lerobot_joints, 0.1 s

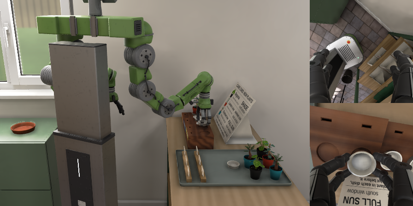R joints 29 4 32 80 112 157 48, 456 -406 119, 0 0 -100, 82 57 0, 42, tips 18 -28 146, 18 30 146, -18 29 146, -18 -28 146. L joints -10 -47 66 93 122 145 -77, 340 150 117, 0 0 -100, 87 -49 0, 126, tips 18 74 147, 18 -74 147, -18 -74 147, -18 74 147. Torso joints 766. Base. Camera -1218 -906 797, 86 41 -31, 43 -90 -1
{"right_j1.pos": 29.0, "right_j2.pos": 4.0, "right_j3.pos": 31.7, "right_j4.pos": 80.5, "right_j5.pos": 111.9, "right_j6.pos": 157.4, "right_j7.pos": 47.8, "right_grip.pos": 34, "right_thumb_x.pos": 18.5, "right_thumb_y.pos": -28.5, "right_thumb_z.pos": 146.4, "right_index_x.pos": 18.4, "right_index_y.pos": 29.9, "right_index_z.pos": 146.2, "right_middle_x.pos": -18.4, "right_middle_y.pos": 29.2, "right_middle_z.pos": 146.2, "right_ring_x.pos": -18.4, "right_ring_y.pos": -28.0, "right_ring_z.pos": 146.2, "left_j1.pos": -10.3, "left_j2.pos": -46.8, "left_j3.pos": 65.6, "left_j4.pos": 92.9, "left_j5.pos": 122.0, "left_j6.pos": 145.4, "left_j7.pos": -77.0, "left_grip.pos": 100, "left_thumb_x.pos": 18.4, "left_thumb_y.pos": 74.0, "left_thumb_z.pos": 146.6, "left_index_x.pos": 18.4, "left_index_y.pos": -74.0, "left_index_z.pos": 146.6, "left_middle_x.pos": -18.4, "left_middle_y.pos": -74.1, "left_middle_z.pos": 146.5, "left_ring_x.pos": -18.4, "left_ring_y.pos": 74.1, "left_ring_z.pos": 146.5, "t1.pos": 766.3, "forward.pos": 0.0, "left.pos": 0.0, "turn_left.pos": 0.0}

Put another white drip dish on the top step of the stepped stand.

{"right_j1.pos": 29.1, "right_j2.pos": 3.5, "right_j3.pos": 29.9, "right_j4.pos": 80.9, "right_j5.pos": 117.2, "right_j6.pos": 151.2, "right_j7.pos": 53.1, "right_grip.pos": 22, "right_thumb_x.pos": 18.2, "right_thumb_y.pos": -16.4, "right_thumb_z.pos": 143.1, "right_index_x.pos": 18.4, "right_index_y.pos": 12.4, "right_index_z.pos": 141.8, "right_middle_x.pos": -18.4, "right_middle_y.pos": 13.2, "right_middle_z.pos": 142.2, "right_ring_x.pos": -18.4, "right_ring_y.pos": -12.8, "right_ring_z.pos": 142.0, "left_j1.pos": -10.3, "left_j2.pos": -46.9, "left_j3.pos": 65.5, "left_j4.pos": 93.0, "left_j5.pos": 122.0, "left_j6.pos": 145.4, "left_j7.pos": -77.0, "left_grip.pos": 100, "left_thumb_x.pos": 18.4, "left_thumb_y.pos": 74.0, "left_thumb_z.pos": 146.6, "left_index_x.pos": 18.4, "left_index_y.pos": -74.1, "left_index_z.pos": 146.5, "left_middle_x.pos": -18.4, "left_middle_y.pos": -74.1, "left_middle_z.pos": 146.5, "left_ring_x.pos": -18.4, "left_ring_y.pos": 74.1, "left_ring_z.pos": 146.5, "t1.pos": 766.4, "forward.pos": -0.2, "left.pos": 0.0, "turn_left.pos": 0.0}
